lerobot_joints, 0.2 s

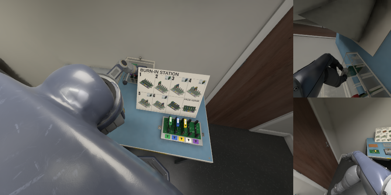R joints 88 87 -27 104 83 -99 79, 406 -412 587, 58 48 -67, 61 -79 -4, 96, tips 15 -12 123, 21 106 124, 4 106 125, -13 107 122, -28 104 102. L joints 82 50 -73 56 98 -49 -125, 528 528 86, 56 33 -76, -51 86 0, 2, tips 15 -34 124, 16 -58 125, 6 -44 65, -10 -41 57, -22 -41 52. Torso joints 733. Base. Head 45 56. Camera 83 51 722, 39 40 -83, 71 -70 0
{"right_j1.pos": 88.1, "right_j2.pos": 86.9, "right_j3.pos": -27.0, "right_j4.pos": 104.2, "right_j5.pos": 82.9, "right_j6.pos": -98.7, "right_j7.pos": 79.3, "right_grip.pos": 100, "right_thumb_x.pos": 14.9, "right_thumb_y.pos": -11.9, "right_thumb_z.pos": 123.1, "right_index_x.pos": 21.1, "right_index_y.pos": 105.6, "right_index_z.pos": 124.2, "right_middle_x.pos": 3.9, "right_middle_y.pos": 106.2, "right_middle_z.pos": 125.3, "right_ring_x.pos": -12.6, "right_ring_y.pos": 106.7, "right_ring_z.pos": 121.6, "right_little_x.pos": -28.2, "right_little_y.pos": 104.3, "right_little_z.pos": 102.2, "left_j1.pos": 82.0, "left_j2.pos": 49.7, "left_j3.pos": -73.5, "left_j4.pos": 55.8, "left_j5.pos": 97.8, "left_j6.pos": -49.4, "left_j7.pos": -125.1, "left_grip.pos": 2, "left_thumb_x.pos": 15.1, "left_thumb_y.pos": -34.3, "left_thumb_z.pos": 124.0, "left_index_x.pos": 15.8, "left_index_y.pos": -58.0, "left_index_z.pos": 125.2, "left_middle_x.pos": 6.4, "left_middle_y.pos": -44.2, "left_middle_z.pos": 65.1, "left_ring_x.pos": -9.8, "left_ring_y.pos": -40.7, "left_ring_z.pos": 57.4, "left_little_x.pos": -21.5, "left_little_y.pos": -40.5, "left_little_z.pos": 52.4, "t1.pos": 732.8, "forward.pos": 0.0, "left.pos": 0.0, "turn_left.pos": 0.0, "pan.pos": 45.3, "tilt.pos": 55.7}

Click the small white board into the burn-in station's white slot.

{"right_j1.pos": 88.1, "right_j2.pos": 86.9, "right_j3.pos": -26.9, "right_j4.pos": 104.2, "right_j5.pos": 82.9, "right_j6.pos": -98.7, "right_j7.pos": 79.3, "right_grip.pos": 100, "right_thumb_x.pos": 14.9, "right_thumb_y.pos": -11.9, "right_thumb_z.pos": 123.1, "right_index_x.pos": 21.1, "right_index_y.pos": 105.6, "right_index_z.pos": 124.3, "right_middle_x.pos": 3.9, "right_middle_y.pos": 106.2, "right_middle_z.pos": 125.3, "right_ring_x.pos": -12.6, "right_ring_y.pos": 106.7, "right_ring_z.pos": 121.6, "right_little_x.pos": -28.2, "right_little_y.pos": 104.3, "right_little_z.pos": 102.2, "left_j1.pos": 83.9, "left_j2.pos": 52.0, "left_j3.pos": -74.5, "left_j4.pos": 60.4, "left_j5.pos": 96.7, "left_j6.pos": -50.4, "left_j7.pos": -120.0, "left_grip.pos": 0, "left_thumb_x.pos": 16.5, "left_thumb_y.pos": -46.7, "left_thumb_z.pos": 119.9, "left_index_x.pos": 18.4, "left_index_y.pos": -45.7, "left_index_z.pos": 120.8, "left_middle_x.pos": 6.4, "left_middle_y.pos": -44.3, "left_middle_z.pos": 62.6, "left_ring_x.pos": -9.9, "left_ring_y.pos": -41.1, "left_ring_z.pos": 56.9, "left_little_x.pos": -21.3, "left_little_y.pos": -41.0, "left_little_z.pos": 51.6, "t1.pos": 732.8, "forward.pos": 0.0, "left.pos": 0.0, "turn_left.pos": 0.0, "pan.pos": 45.2, "tilt.pos": 55.7}
